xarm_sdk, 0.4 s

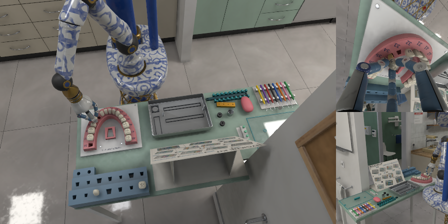R 365 -221 82, 16 19 -97, 7 98 21, 17, tips 0 -16 146, 15 9 146, -14 9 146. Base. Camera 936 14 1030, -48 11 -87, 21 98 0
arm.set_servo_cartesian([365.0, -220.8, 82.2, 168.0, 8.3, 174.1])
arm.set_gripper_position(104)
arm.move_thumb(0.0, -15.7, 146.2)
arm.move_index(15.1, 9.0, 146.1)
arm.move_middle(-14.4, 8.7, 146.3)
base.move(0.0, 0.0, 0.0)

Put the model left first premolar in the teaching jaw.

arm.set_servo_cartesian([364.9, -220.9, 71.4, 168.0, 8.3, 174.1])
arm.set_gripper_position(13)
arm.move_thumb(0.0, -7.9, 142.9)
arm.move_index(5.9, 3.8, 141.3)
arm.move_middle(-5.2, 3.6, 141.5)
base.move(0.2, 0.1, 0.0)
